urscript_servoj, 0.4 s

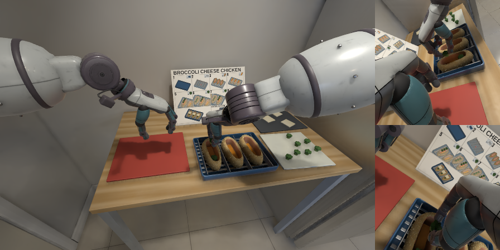R joints -22 131 42 132 55 -56 93, 640 -176 964, 1 0 -100, 100 2 1, 9, tips 21 36 154, 24 77 155, 9 55 82. L joints 134 47 -101 115 103 -50 -8, 639 35 1029, -1 1 -100, -29 96 1, 67, tips 22 -14 153, 30 -101 155, 6 -102 155. Torso joints 404. Base. Camera 232 -13 1367, 78 -11 -61, -14 -99 0
servoj([-0.3872, 2.2901, 0.7382, 2.2953, 0.9541, -0.9743, 1.6204]) # right
rq_move(235) # right
set_thumb([0.021, 0.036, 0.154]) # right
set_index([0.024, 0.077, 0.155]) # right
set_middle([0.009, 0.055, 0.082]) # right
servoj([2.3305, 0.8283, -1.7578, 2.0121, 1.8040, -0.8647, -0.1480]) # left
rq_move(111) # left
set_thumb([0.022, -0.014, 0.153]) # left
set_index([0.030, -0.101, 0.155]) # left
set_middle([0.006, -0.102, 0.155]) # left
set_torso([0.404])
set_base([0.000, 0.000, 0.0000])

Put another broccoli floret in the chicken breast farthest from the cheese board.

servoj([-0.4541, 2.2955, 0.7246, 2.2896, 0.8622, -0.9634, 1.6665]) # right
rq_move(255) # right
set_thumb([0.022, 0.043, 0.152]) # right
set_index([0.025, 0.071, 0.153]) # right
set_middle([0.009, 0.055, 0.081]) # right
rq_move(110) # left
set_base([0.000, 0.000, 0.0001])
